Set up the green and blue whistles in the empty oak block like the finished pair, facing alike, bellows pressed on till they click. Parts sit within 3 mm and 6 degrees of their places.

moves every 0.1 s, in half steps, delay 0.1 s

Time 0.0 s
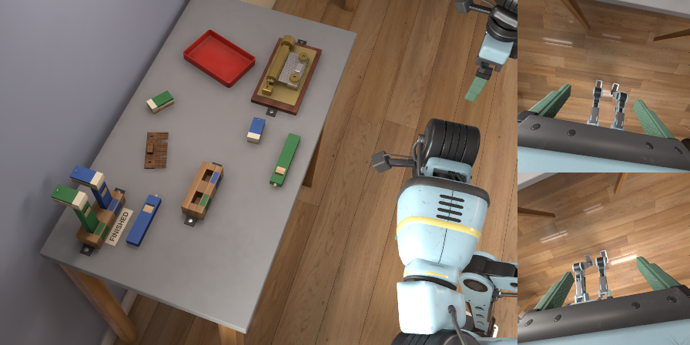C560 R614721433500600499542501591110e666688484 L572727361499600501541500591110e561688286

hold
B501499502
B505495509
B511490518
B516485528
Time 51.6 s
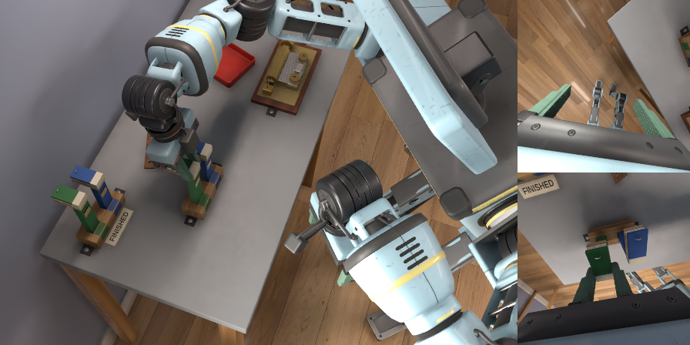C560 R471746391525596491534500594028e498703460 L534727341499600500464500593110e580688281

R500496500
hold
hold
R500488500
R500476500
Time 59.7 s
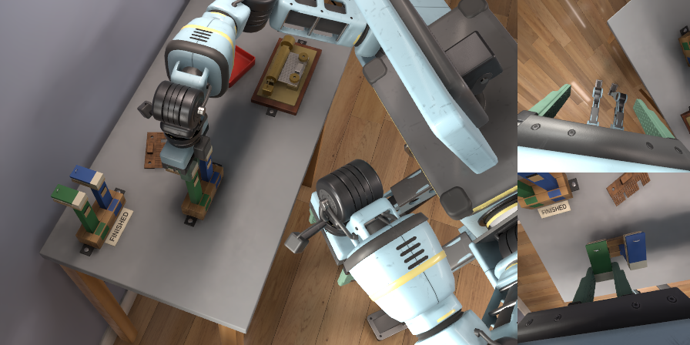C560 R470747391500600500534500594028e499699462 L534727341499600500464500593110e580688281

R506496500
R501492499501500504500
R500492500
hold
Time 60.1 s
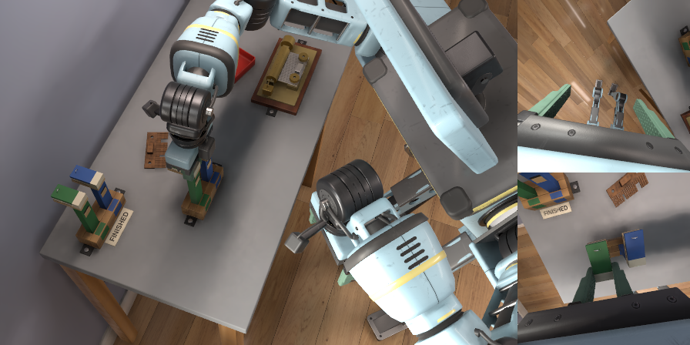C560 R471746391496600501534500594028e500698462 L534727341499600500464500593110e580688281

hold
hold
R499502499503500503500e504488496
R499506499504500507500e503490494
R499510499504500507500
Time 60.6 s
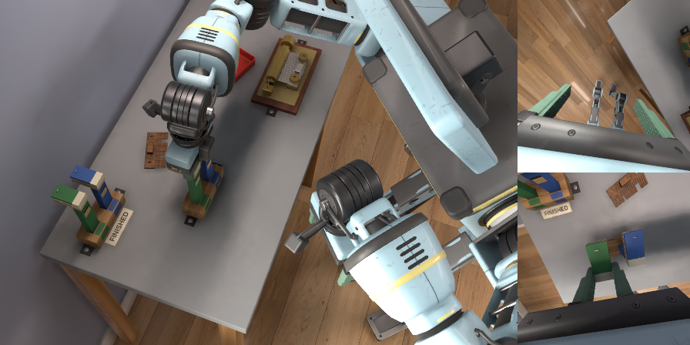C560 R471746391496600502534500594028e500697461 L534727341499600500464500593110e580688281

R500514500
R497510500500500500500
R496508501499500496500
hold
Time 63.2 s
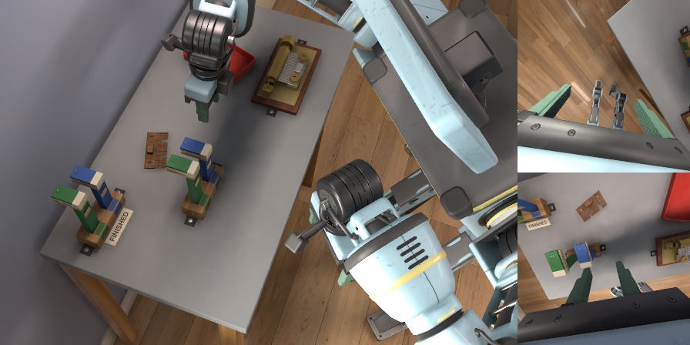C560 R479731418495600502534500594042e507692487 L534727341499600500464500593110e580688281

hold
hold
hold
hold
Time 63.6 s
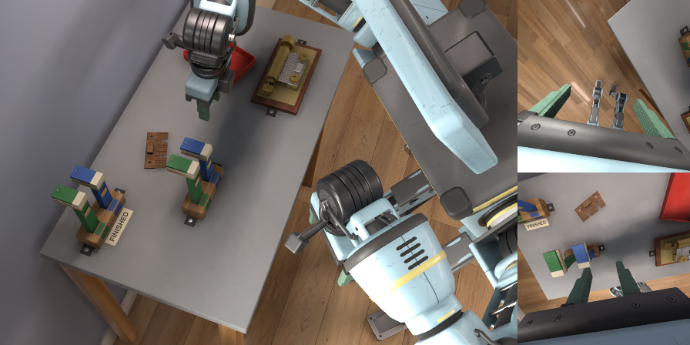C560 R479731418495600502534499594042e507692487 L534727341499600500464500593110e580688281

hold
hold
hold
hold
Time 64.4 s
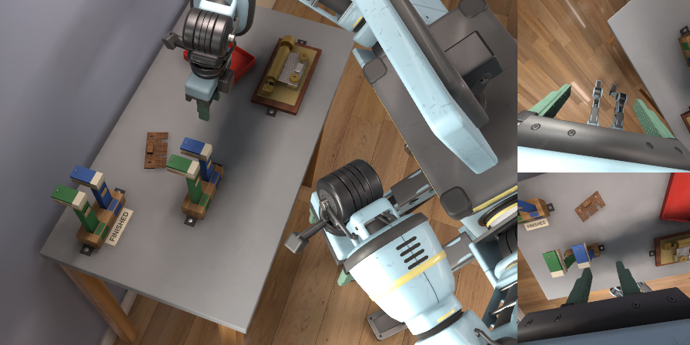C560 R479731418495600503534499594042e507692487 L534727341499600500464500593110e580688281

done
